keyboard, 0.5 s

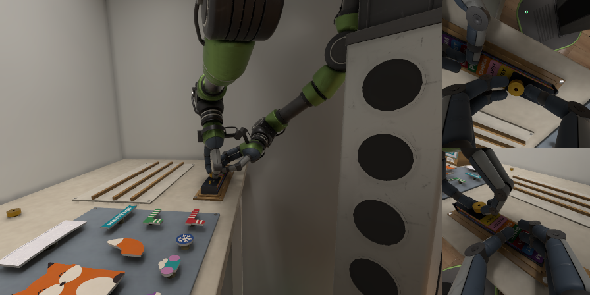R -3 185 697, -85 42 -31, -41 -16 90, 7, tips 0 -13 146, 12 11 147, -12 11 147. L -26 185 609, -1 100 8, 19 8 -98, 23, tips 0 21 129, 12 -19 130, -12 -20 130. Base. Camera 218, -1 17 99, 100 3 0

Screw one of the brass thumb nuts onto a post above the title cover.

L> d1 r1 w1 q59 x1
